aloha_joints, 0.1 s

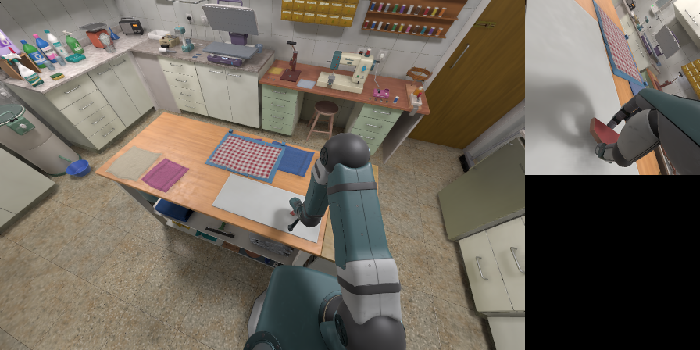R joints -23 57 127 -44 -20, 464 176 49, 16 -15 -97, 78 63 3, 15, tips 15 25 124, 16 67 125, 7 44 69. Torso joints 851. Base. Head 19 53. Camera 10 198 914, 57 20 -80, 33 -94 0
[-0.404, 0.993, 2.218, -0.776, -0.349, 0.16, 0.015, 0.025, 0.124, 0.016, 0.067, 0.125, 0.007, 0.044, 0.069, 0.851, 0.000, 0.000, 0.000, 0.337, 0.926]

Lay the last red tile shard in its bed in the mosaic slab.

[-0.357, 0.936, 2.202, -0.710, -0.328, 0.00, 0.015, 0.028, 0.123, 0.016, 0.063, 0.124, 0.006, 0.044, 0.069, 0.851, 0.000, 0.000, 0.000, 0.337, 0.926]
